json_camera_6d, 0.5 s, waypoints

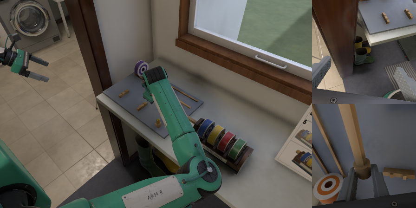R 2 -30 974, 3 30 95, -63 74 -22, 24. L -480 -143 941, 71 28 65, 34 67 -67, 110. Camera 741, -3 -70 -71
{"right": {"position": [0.002, -0.030, 0.974], "rotation": [0.772, 0.599, -0.212, -0.635, 0.741, -0.218], "gripper": 0.024}, "left": {"position": [-0.480, -0.143, 0.941], "rotation": [0.619, -0.690, -0.374, 0.339, 0.665, -0.665], "gripper": 0.110}}

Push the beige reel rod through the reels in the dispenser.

{"right": {"position": [0.112, 0.042, 0.897], "rotation": [0.772, 0.599, -0.212, -0.635, 0.741, -0.218], "gripper": 0.014}, "left": {"position": [-0.480, -0.143, 0.940], "rotation": [0.619, -0.690, -0.374, 0.340, 0.665, -0.665], "gripper": 0.110}}
